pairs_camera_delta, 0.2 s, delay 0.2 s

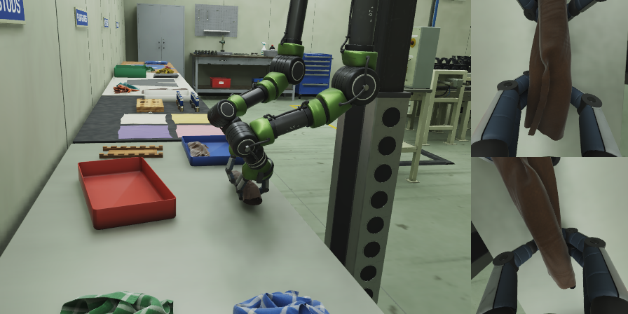R 20 84 1355, -3 99 13, -100 -2 -4, 11, tips 0 -13 143, 12 13 145, -12 17 145. L 41 118 1260, -20 72 67, 97 7 22, 6, tips 0 12 146, 12 -12 148, -12 -10 146. Base. Camera 1316, 4 -96 -29

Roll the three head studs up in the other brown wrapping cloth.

R: position x=-1 y=-5 z=+4 rotation rx=+1.3 ry=+3.8 rz=+1.1 grip=-11 thumb thumb_x=+0 thumb_y=+14 thumb_z=-5 index index_x=+0 index_y=-11 index_z=-4 middle middle_x=+0 middle_y=-12 middle_z=-3 | L: position x=-1 y=-9 z=+4 rotation rx=-0.2 ry=+1.5 rz=+3.0 grip=-4 thumb thumb_x=+0 thumb_y=-2 thumb_z=-1 index index_x=+0 index_y=+4 index_z=-2 | base forward=+0 left=+0 turn_left=+0.0
